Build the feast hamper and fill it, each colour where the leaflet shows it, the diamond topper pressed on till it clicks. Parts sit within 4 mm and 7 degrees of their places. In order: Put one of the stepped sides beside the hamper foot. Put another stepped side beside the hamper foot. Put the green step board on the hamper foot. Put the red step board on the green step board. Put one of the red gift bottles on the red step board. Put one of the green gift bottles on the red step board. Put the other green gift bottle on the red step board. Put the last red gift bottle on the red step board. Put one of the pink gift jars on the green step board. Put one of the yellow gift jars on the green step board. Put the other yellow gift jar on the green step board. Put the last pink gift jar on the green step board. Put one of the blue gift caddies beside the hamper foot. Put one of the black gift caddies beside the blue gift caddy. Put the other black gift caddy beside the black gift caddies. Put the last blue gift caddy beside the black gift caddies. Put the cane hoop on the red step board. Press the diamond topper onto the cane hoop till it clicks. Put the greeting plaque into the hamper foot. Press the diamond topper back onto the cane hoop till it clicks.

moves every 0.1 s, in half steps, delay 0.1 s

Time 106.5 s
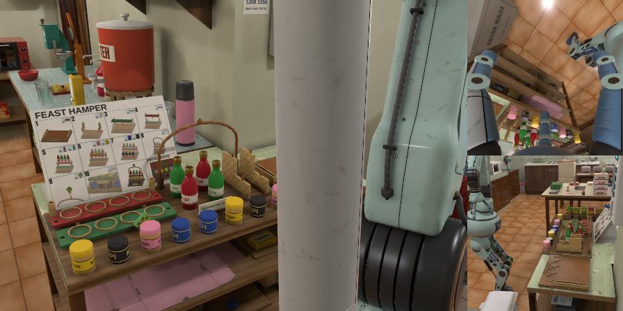C523 R610588433500600500422499437142t500418647i571541647m429541647e560483376

hold
B501499500
B504496499
B507492499
B511487498
B514483498
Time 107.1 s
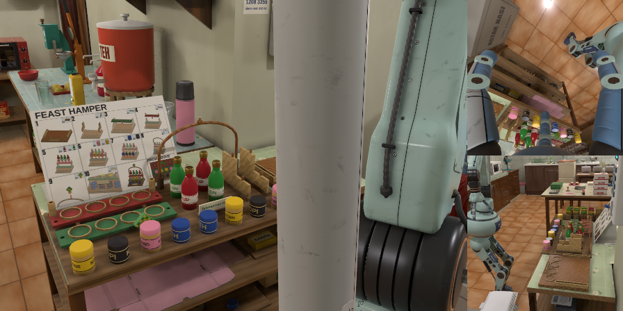C523 R611588435500600500422500438142t500418647i571541647m429541647e561483378

B517480497
B520476496
B524473496
B526470496
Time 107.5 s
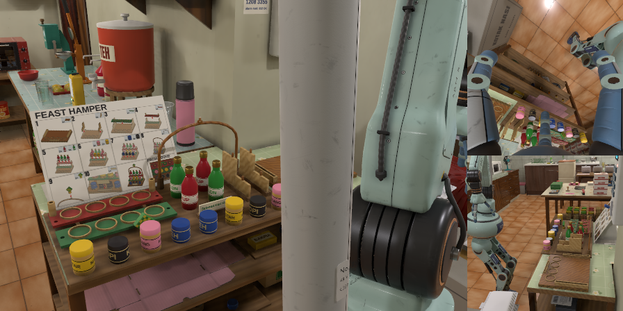C523 R614588445500600500421500438142t500418647i571541647m429541647e563483389

B527468495
B529466494
B531464494
B532463495
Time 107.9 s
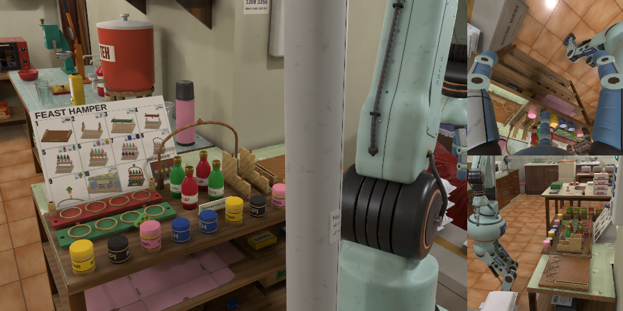C523 R619588462500600500420499440142t500418647i571541647m429541647e567483407

B532462495
B532462494
B532462494
B533462494
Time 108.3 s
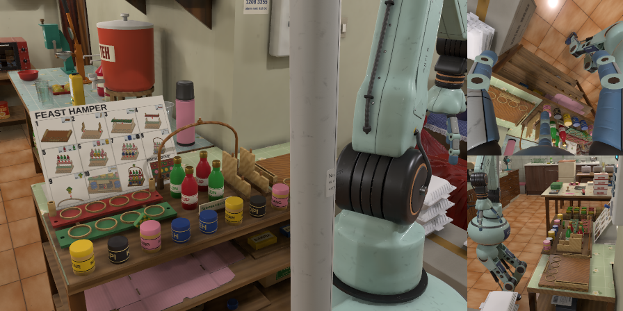C523 R625588483500600500419499441142t500418647i571541647m429541647e572483428

B531464495
B529466495
B528468495
B526470495
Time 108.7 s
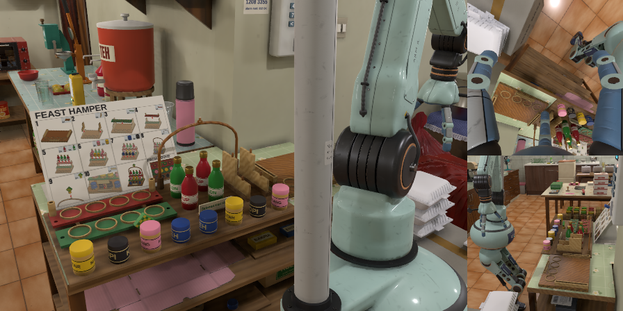C523 R631588502500600500418499442142t500418647i571541647m429541647e578483448

B524472496
B521475496
B518479497
B515483498
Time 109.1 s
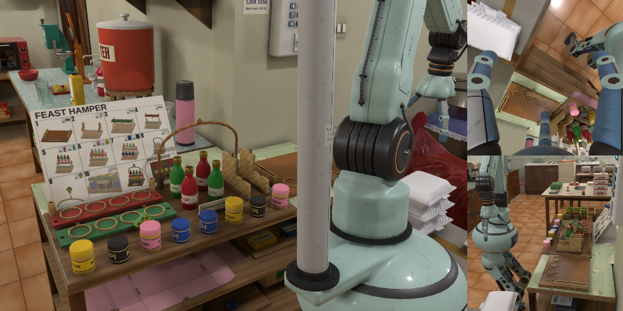C523 R636588517499600500418499443142t500418647i571541647m429541647e582483464

B511487498
B508491498
B504495499
hold
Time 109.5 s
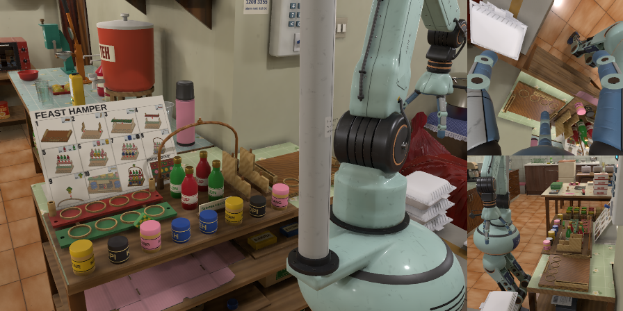C523 R639588524499600500417499444142t500418647i571541647m429541647e584483471

hold
R491488500t500504500i496498500m504498500
R477480506t500512500i490494500m510494500
R447488511i490494500m510494500
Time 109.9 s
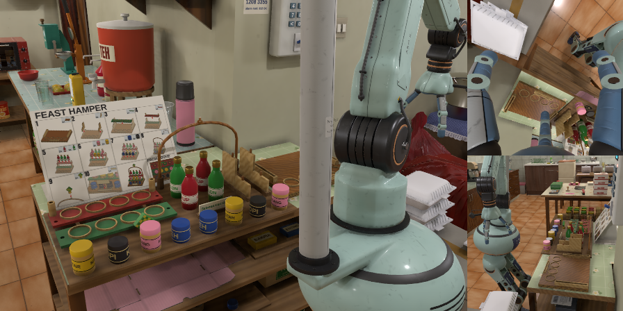C523 R638587524500600500417499444142t500419647i570540647m430540647e584483471

R420502515t500510499i491495499m509495499
R405514519t500506500i491495500m509495500
R402520520t500505500i490495500m510495500
R400526521t500505500i490494500m510494500
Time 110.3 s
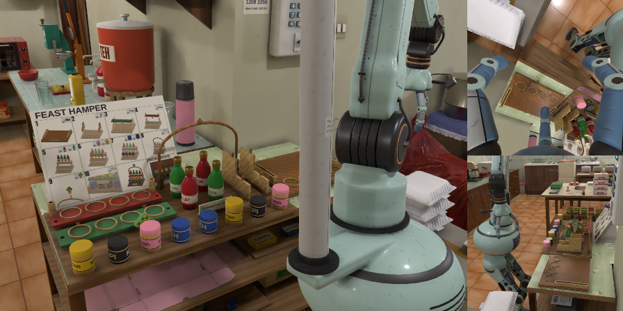C523 R623587528500600500417500444117t500433647i557533647m443533647e577481468

R398526520t500507500i490494500m510494500
R398526520501502503500t500508500i490494500m510494500
R400526521t500508500i490494500m510494500
R398528520t500508500i490494500m510494500
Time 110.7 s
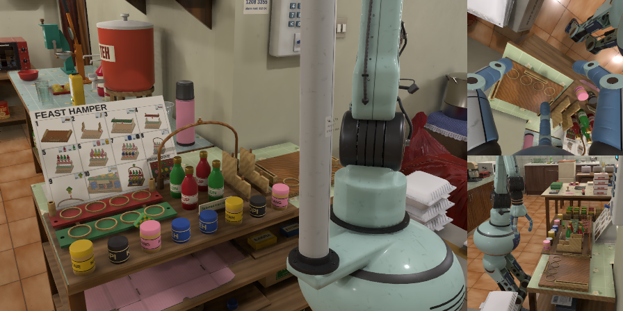C523 R601592532500600499417500444093t500441647i545526647m455526647e571481467

R400526521t500508500i490494500m510494500
R399526522502502501500t500509500i489494500m511494500
R398526520t500511500i495497500m505497500
R398526520t500512500i495497500m505497500
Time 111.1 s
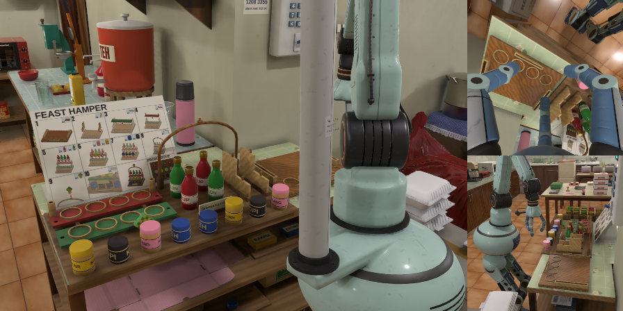C523 R579598537501600500416500445068t500451647i533519647m467519647e567481470

R397526521t500512500i497498500m503498500
R397528521t500503500i495497499m505497499
R400528521501502503500t500511497i483490494m517490494
R397528521t500505499i495497499m505497499
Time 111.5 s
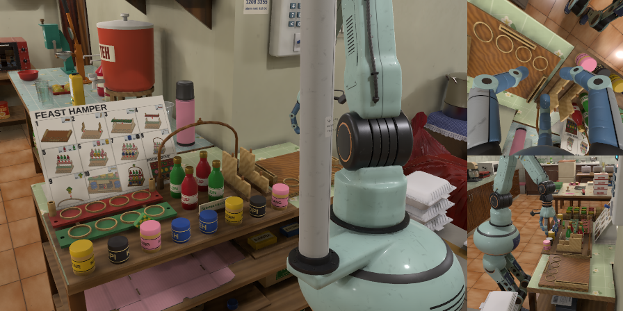C523 R557604541501600500416501445051t500464647i528516647m472516647e561484476

R396526523t500513496i488493495m512493495
R399526522t500499502i509505503m491505503
R400528521t500497502
R404534521
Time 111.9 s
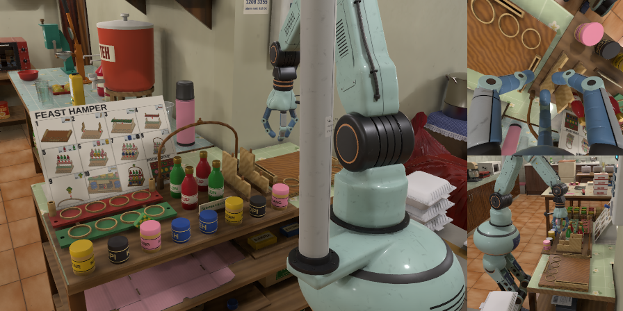C523 R535610546501600500416501446029t500473644i518510643m482510643e553489484

R418540519
R446540513
R472534506
R492518503
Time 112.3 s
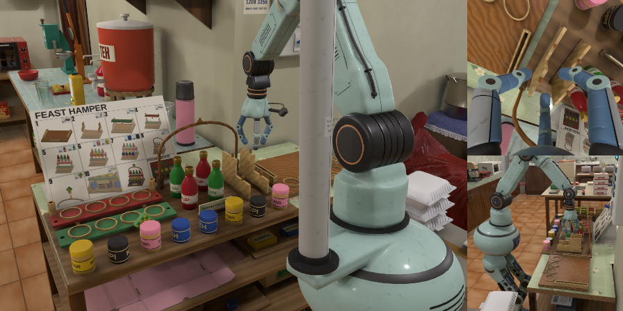C523 R518618549501600500416501446047t500468647i527516647m473516647e545496491

hold
hold
hold
hold
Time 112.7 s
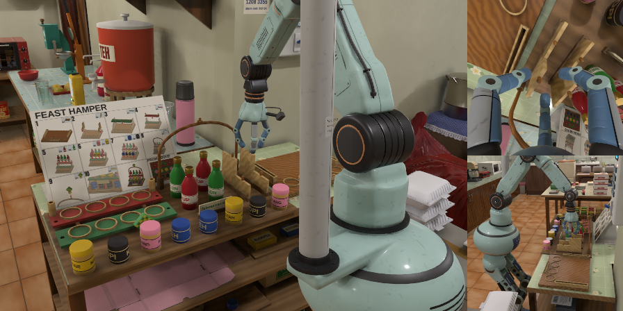C523 R517620550500600500416500446047t500468647i528516647m472516647e544497493

R498514504500502500500t500506500i495498500m505497500
R499530506
R500548504t500506500i495497500
R499556502t500506500i495497500m505497500
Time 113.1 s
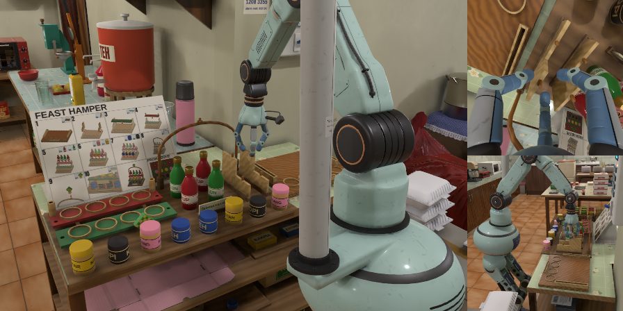C523 R517624550500600500415500447038t500473647i524514647m476514647e543499494

R500558500t500506500i495497500m505497500
R501552498t500506500i495497500m505497500
R501544498t500506500i495497500m505497500
R500536500t500506500i495497500m505497500
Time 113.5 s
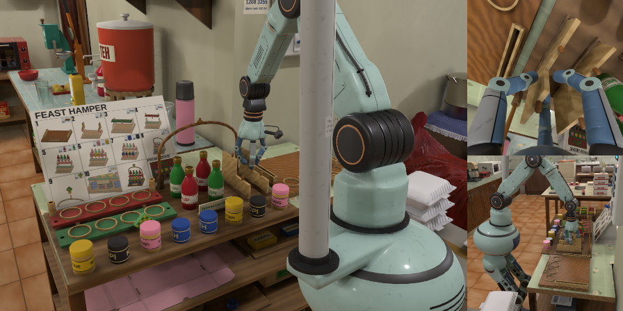C523 R517636550500600500415500447026t500480647i519511647m481511647e540505500

R500532500t500506500i495497500m505497500
R500526500t500506500i495497500m505497500
R500514500t500506500i495497500m505497500
Rt500500499i499499499m505497499
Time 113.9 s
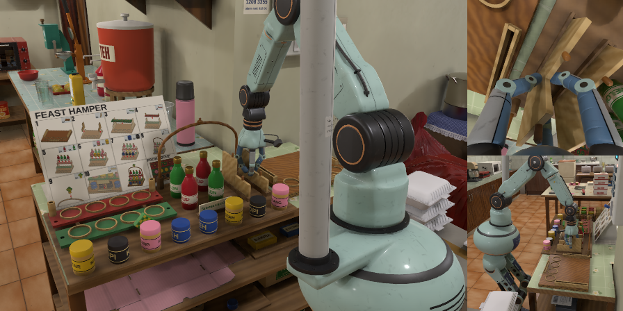C523 R517642550500600500415500447013t500486647i513508647m487508647e538509504

Rm506496499
R500502500m506496499
Rt500502499i500499500m501498499
Rt500513494i487492493m512492492
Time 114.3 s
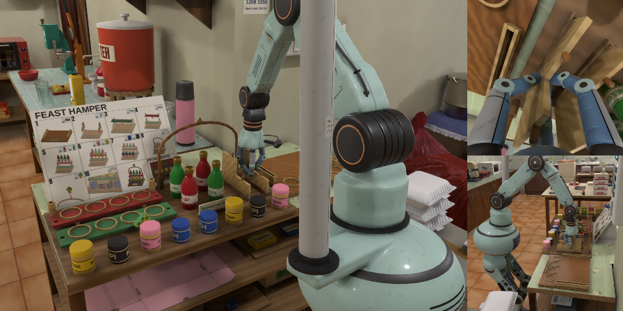C523 R517643550500600500415500447011t500485647i512507646m492506647e538510504

Rt500523487i475486482m523485481
Rt500529481i469482473m530480471
Ri475483478m526481475
Ri474483477
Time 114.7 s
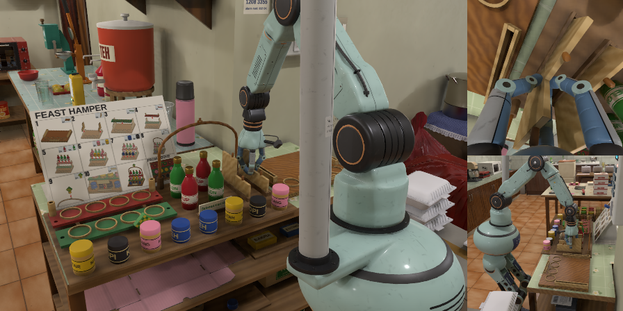C523 R517643551500600500415500447002t500488646i506506643m495506645e538510504

Rt500526483m527481474
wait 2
R500480500
R504460502
R518450514
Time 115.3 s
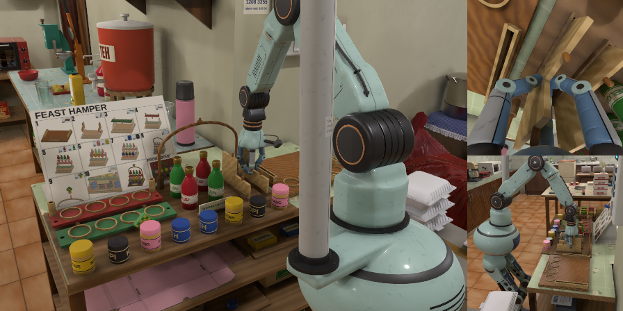C523 R517641551500600500415500447002t500488646i506506643m495506645e539509503

R536454532
R557468551497500501500
R575480568496500500500
R583488571
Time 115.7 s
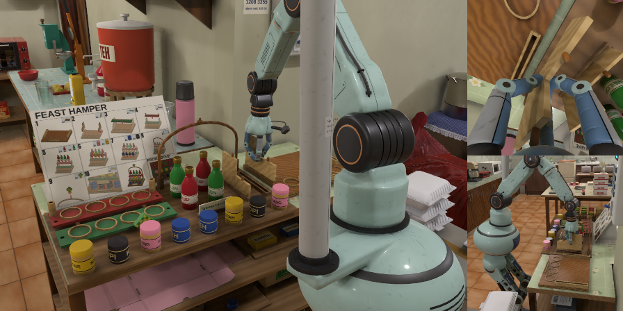C523 R524632557500600500415500447002t500488646i506506643m496506645e544505502

R582492573496500498500
R582492573496500498500
R583492571496500498500
R584492572496500498500
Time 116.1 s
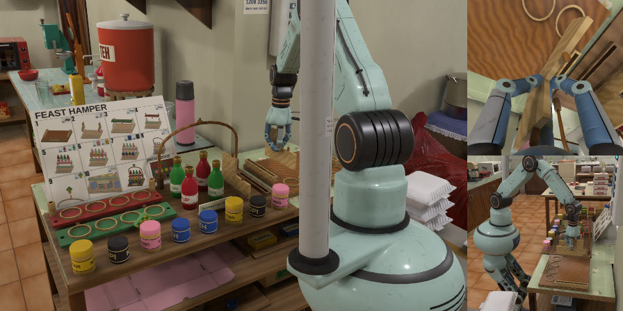C523 R542630573500600496415498447002t500488646i506506643m496506645e553510510

R583494574496500498500
R583494574
R583492574498500499500
R584492572496500498500
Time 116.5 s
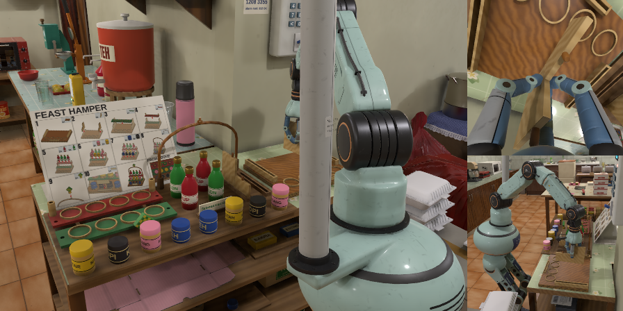C523 R560628588500600493415497447002t500488646i506506643m496506645e562519519

R583494571496500498500
R579500570498500499500
R572510566
R549520545500500500500
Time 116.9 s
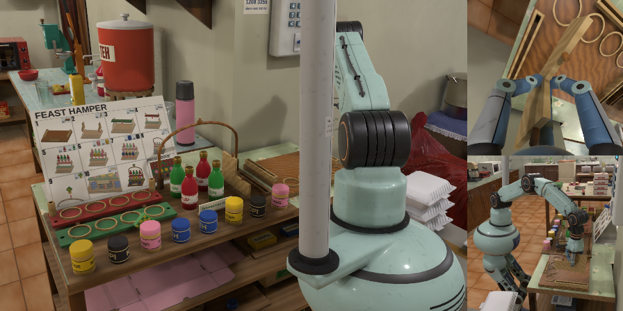C523 R578627604501600490415495447002t500488646i506506643m496506645e572536528

R526526524
R509516509
hold
hold
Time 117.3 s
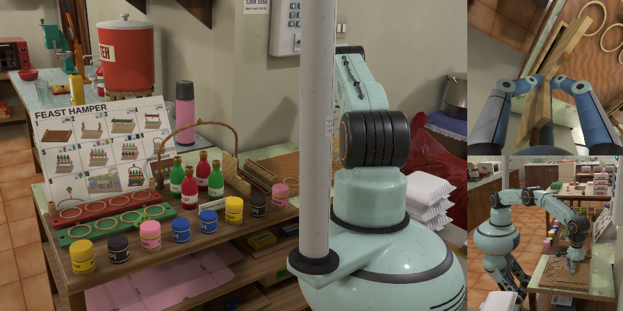C523 R586631610501599490416495447002t500488646i506506643m496506645e577550532

hold
hold
hold
R499502502
R498506504503500499500
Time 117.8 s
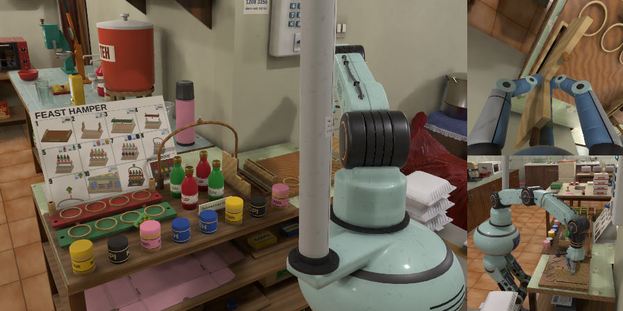C523 R586631610501599490415495447002t500488646i506506643m496506645e577549532

R497510505
R497510505503502499500
R498510504
R500508500
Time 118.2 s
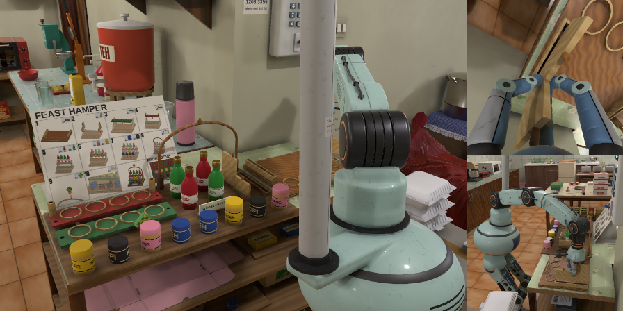C523 R585633611501600492415497447002t500488646i506506643m496506645e576550532

R500510500
R500508500
R500506500
R502504501
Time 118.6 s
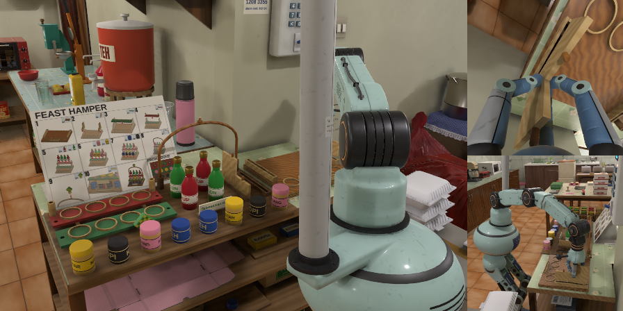C523 R585635611501600492415497447002t500488646i506506643m496506644e576551532

R503504504
R504502505
R500502504
R494504504503500499500
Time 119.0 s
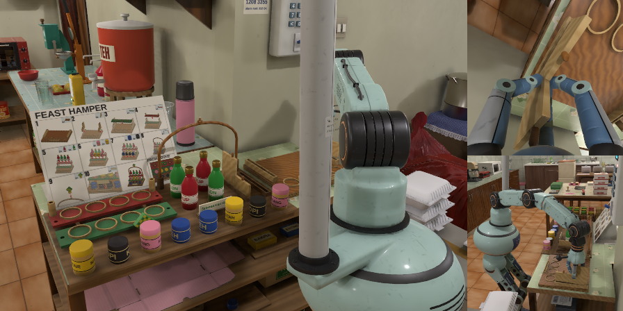C523 R586636612501600492415497447002t500488646i506506643m496506644e577553533

R492506503507500499500
R496506500509500500500
R497506496511500501500
R498508495511500501500
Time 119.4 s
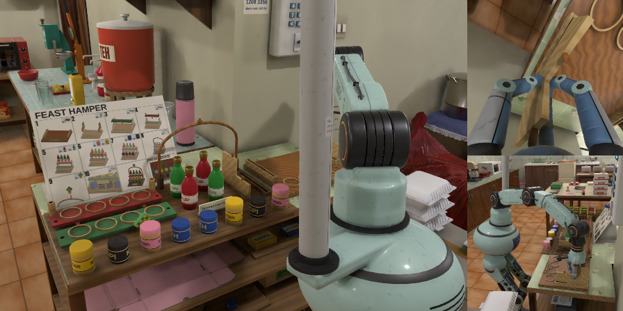C523 R585637612501600496415499447002t500488646i506506643m496506644e576549532

R500510496509500500500
R502510496
R501512498502500501500
R500510500
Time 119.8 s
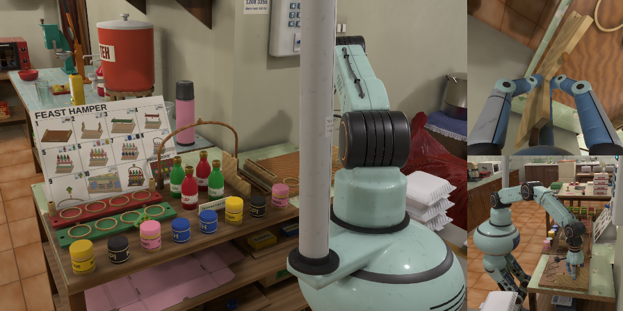C523 R585639611501600501415502447002t500488646i506506643m496506644e575543530

R500510500
R500510500
R500508500
hold
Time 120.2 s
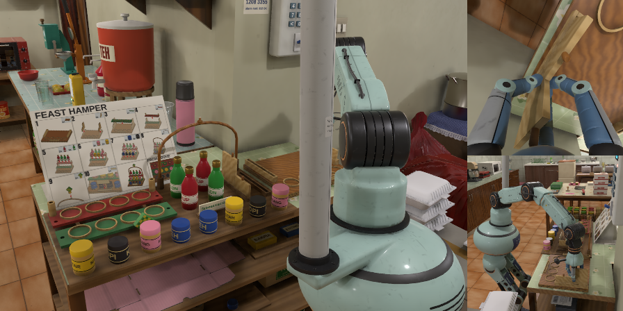C523 R585641611501600502415502448002t500488646i506506643m496506644e576544530

hold
R500502500t500514493i486491490m515490489
Rt500500501i499500500m501500500
R500500500t500498500i502501500m498501500
Rt500496500i503502500m497502500
Rt500490499i509504500m489505500
Rt500479499i517508502m481509501
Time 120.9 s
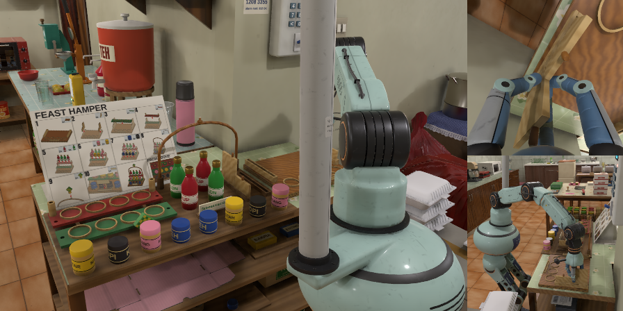C523 R585641611501600502415502447008t500485646i508507644m493508645e576544530

Rt500485500i517508502m482508501
R501500498t500492500m487505501
R504496493i506503501
R509492487i503501501
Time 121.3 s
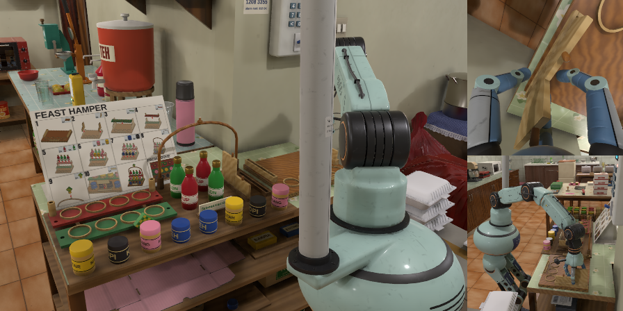C523 R585641611501600502415502447044t500467646i524515646m475515646e576544530

R514482480
R517476475
R515466474
R514462478
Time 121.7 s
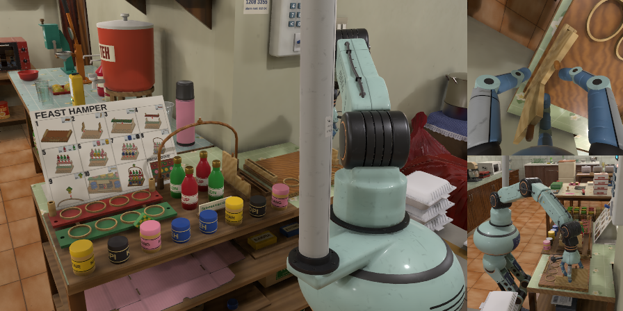C523 R588638607501600502415502448047t500467646i527516647m473516646e577537528

R509462487
R503464495
R500460500
R499454502
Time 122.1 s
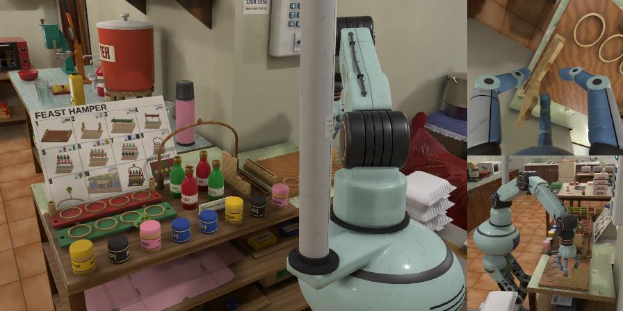C523 R589630603501600502415502448048t500467646i527516647m473516646e577529525

R495446497
R488440489
R461450471
R436468454
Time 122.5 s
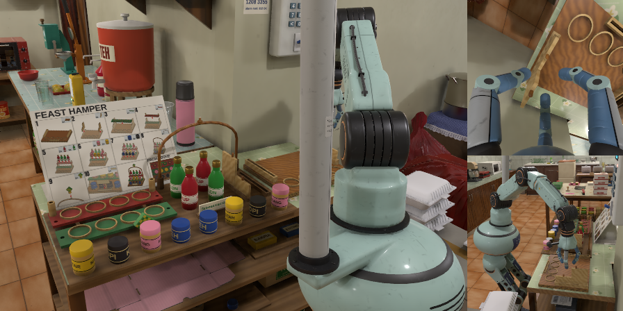C523 R588618603501600502415502447048t500467646i527516647m473516646e576523521

R417484442
R413496438
R411502437
R411502437497498501500
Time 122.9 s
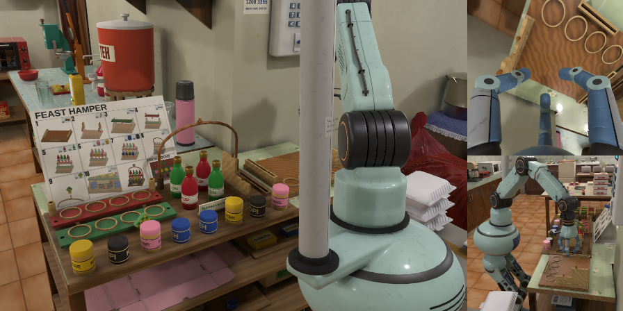C523 R572614591501600502415502448048t500468646i527516647m473516646e567511513

R411500437
R411500437
R413502438
R411502437
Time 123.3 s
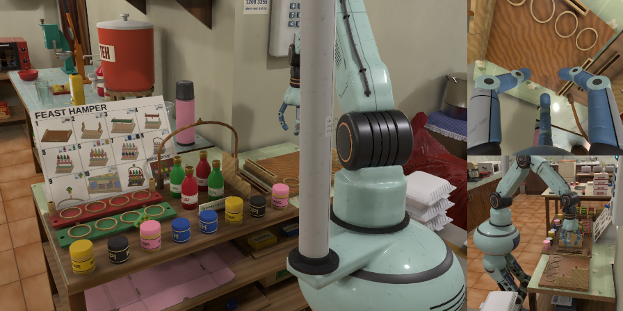C523 R552614577501600502415502447048t500468646i527516647m473516646e559503505

R411500437
R412500435
R411502437496498503500
R411502437
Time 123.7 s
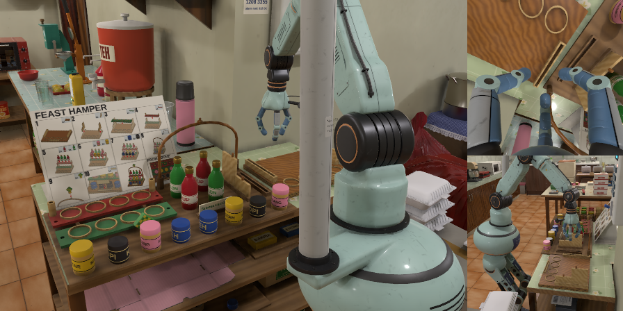C523 R533615564501600502415502447048t500468646i527516647m473516646e551498497

R411502437
R413502438
R416508439
R424518446
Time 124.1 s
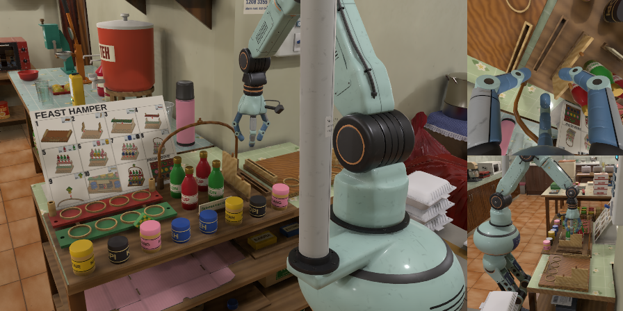C523 R513615550501600501416501446048t500468646i527516647m473516646e543496490

R448526462
R473526482
R490516493
R498506499
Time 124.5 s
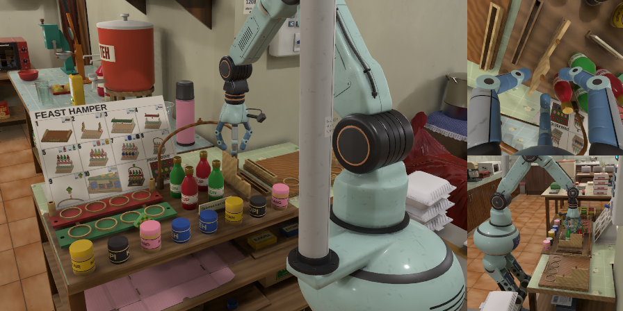C523 R502620541501600500416501446048t500468646i527516647m473516646e537498489

hold
hold
hold
hold
R503512499t500504500i496497500m504498500
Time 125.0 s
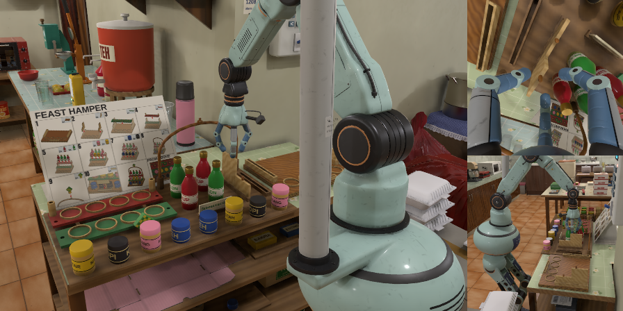C523 R501621541500600500416500446048t500468646i527516647m473516646e537498489

R505528498499500502500
R504546497t500504500i496497500
R501556498t500504500i495497500m504498500
R500556500t500504500m503498500
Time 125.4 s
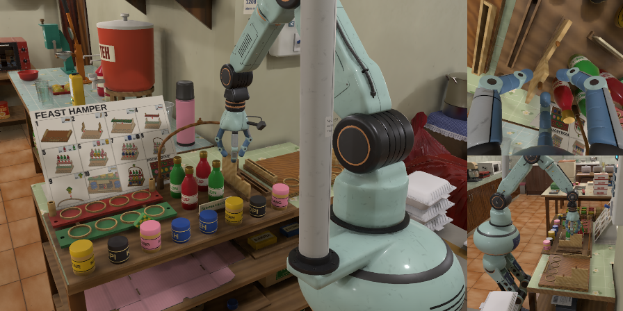C523 R502626541500600500416499446040t500471646i524514647m476514646e536500492

R500550500t500504501i495498500m503498501
R500540500t500504501i495497500m503498501
R500536500t500504500i495497500m504497500
R500530500t500506500i495497500m505497500
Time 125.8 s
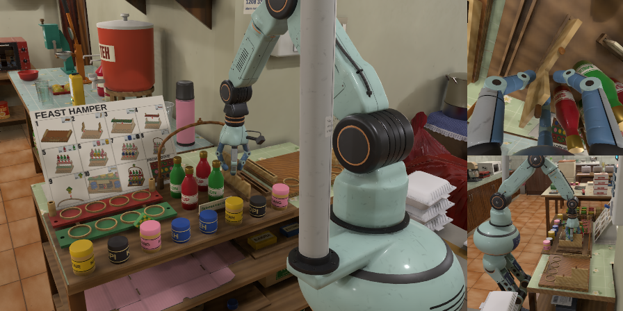C523 R502637541500600500416499446030t500476647i519511647m479512647e533506497

R500524500t500506500i495497500m505497500
R500514500t500505500i495497500m505497500
Rt500505500i495497500m505497500
R500500500t500505500i495497500m505497500
